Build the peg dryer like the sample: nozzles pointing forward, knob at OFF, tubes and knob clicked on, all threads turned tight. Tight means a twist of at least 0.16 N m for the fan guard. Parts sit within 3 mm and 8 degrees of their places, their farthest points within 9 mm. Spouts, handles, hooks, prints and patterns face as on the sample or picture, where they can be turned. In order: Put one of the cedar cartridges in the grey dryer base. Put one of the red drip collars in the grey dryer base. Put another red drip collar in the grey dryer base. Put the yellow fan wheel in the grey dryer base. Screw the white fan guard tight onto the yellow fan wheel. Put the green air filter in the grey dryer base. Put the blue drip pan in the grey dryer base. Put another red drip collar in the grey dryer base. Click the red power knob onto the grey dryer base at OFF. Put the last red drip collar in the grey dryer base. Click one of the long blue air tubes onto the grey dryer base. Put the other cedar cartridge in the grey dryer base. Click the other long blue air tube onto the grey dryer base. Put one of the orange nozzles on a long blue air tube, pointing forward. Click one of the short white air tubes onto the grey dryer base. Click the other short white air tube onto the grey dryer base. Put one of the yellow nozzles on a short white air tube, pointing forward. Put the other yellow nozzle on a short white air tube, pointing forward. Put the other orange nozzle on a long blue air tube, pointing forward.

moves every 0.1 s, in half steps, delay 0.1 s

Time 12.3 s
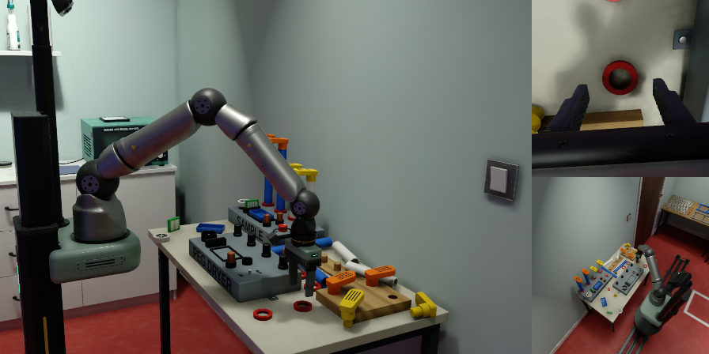C513 R527650583499600501452499588070e463533609

hold
R505534504498500499500
R510564507
R509564505
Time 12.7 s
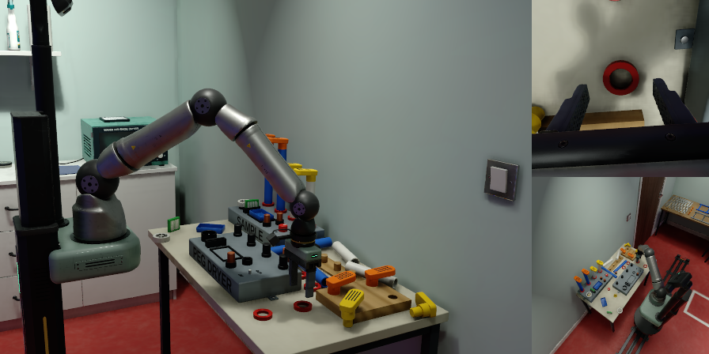C513 R527653584500600500453500588070e464535609

R502542501
R500520500
hold
hold
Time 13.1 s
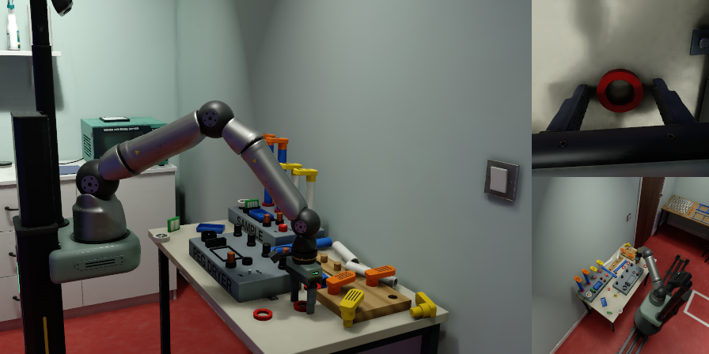C513 R528663584500600500453500588070e468541608

R500500500500500500476
hold
hold
hold
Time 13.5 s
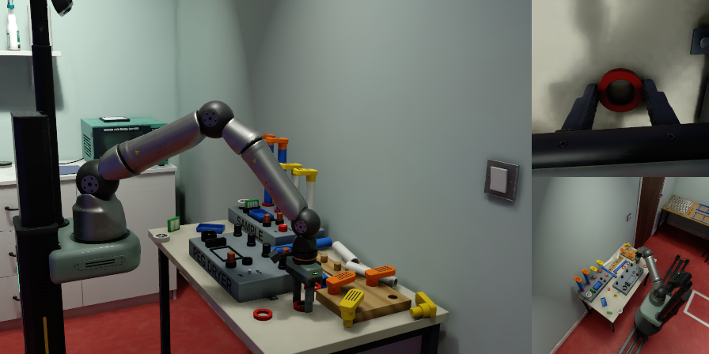C513 R528663584500600500453500588049e468541608

hold
R500500500500500500496
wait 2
R499464502
R498428506
R492408518
R485410535500500500500
